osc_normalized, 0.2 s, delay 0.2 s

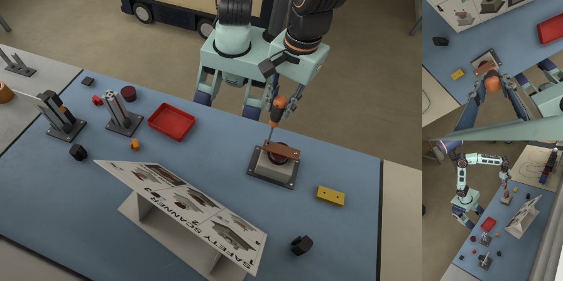R 396 242 1095, 0 1 -100, -29 -96 -1, 31. Base. Camera 828 237 1573, -49 -20 -84, -37 93 0

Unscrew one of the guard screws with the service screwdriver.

[-0.008, 0.004, 0.040, 0.002, -0.006, -0.301, 1.00, 0.000, 0.000, 0.000]
